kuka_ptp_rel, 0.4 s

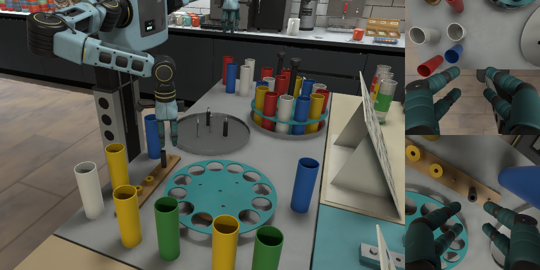R joints 54 87 -73 116 -100 74 89, 374 -388 117, 0 0 -100, -52 85 0, 31, tips 19 -23 131, 19 23 131, -19 23 131, -19 -23 131. L joints 111 77 -90 129 -73 102 -36, 350 272 332, 0 0 -100, 0 -100 0, 34, tips 19 25 131, 19 -25 131, -19 -25 131, -19 25 131. Torso joints 758. Base. Camera 782 -1092 593, -33 80 -50, 92 39 0

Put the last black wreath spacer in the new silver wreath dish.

R: PTP_REL {A1 -0.44, A2 -0.23, A3 -0.34, A4 -0.42, A5 -0.39, A6 -0.68, A7 -0.08}
R: GRIP(31.0)
L: GRIP(34.2)
